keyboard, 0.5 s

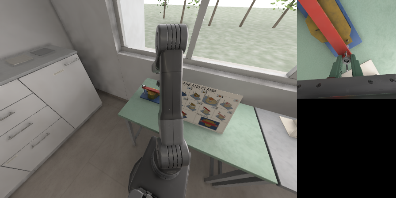R 122 594 658, 0 100 0, 79 0 61, 19. Base. Camera 1564, 0 73 68, 100 0 0

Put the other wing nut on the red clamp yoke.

> e16 z17
